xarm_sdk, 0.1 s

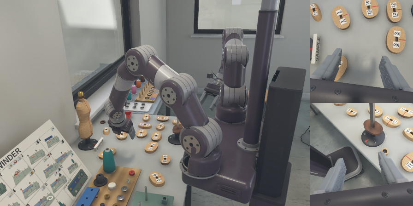R 235 -375 156, 22 73 -65, 96 -29 -1, 66. L 493 5 121, 21 -52 -83, -98 -13 -16, 76. Base. Camera -178 877 756, 46 -79 -41, -87 -49 -3
right.set_servo_cartesian([235.1, -374.7, 156.4, -179.3, -49.5, 72.6])
right.set_gripper_position(594)
left.set_servo_cartesian([493.3, 5.0, 120.6, -168.8, -32.5, -88.7])
left.set_gripper_position(687)
base.move(0.0, 0.0, 0.0)

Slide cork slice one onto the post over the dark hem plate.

right.set_servo_cartesian([235.3, -375.2, 155.8, -178.9, -49.4, 72.6])
left.set_servo_cartesian([535.8, -40.2, 104.3, -170.1, -40.5, -76.4])
base.move(-0.2, 0.1, 0.0)
